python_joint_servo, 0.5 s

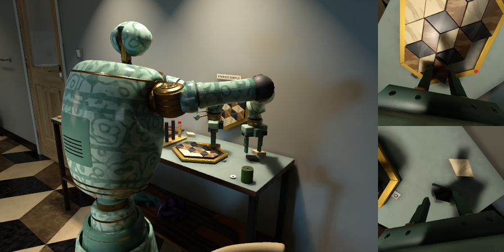R joints 114 45 -126 85 -99 75 -41, 565 -319 812, 0 0 -100, 82 -57 0, 56. L joints 104 -19 -112 55 130 -86 37, 499 -140 822, 0 1 -100, 86 50 1, 37. Torso joints 234. Base. Camera -583 -883 1305, 74 61 -29, 64 -77 0
right.servo_j([1.993, 0.783, -2.194, 1.485, -1.730, 1.308, -0.724])
right.gripper.move(0.056)
left.servo_j([1.821, -0.339, -1.960, 0.954, 2.269, -1.510, 0.646])
left.gripper.move(0.037)
torso.move(0.234)
base.move(0.000, 0.000, 0.000)

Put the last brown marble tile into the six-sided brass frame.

right.servo_j([1.954, 0.775, -2.191, 1.465, -1.734, 1.275, -0.724])
left.servo_j([1.796, -0.341, -1.970, 0.948, 2.245, -1.491, 0.639])
left.gripper.move(0.029)
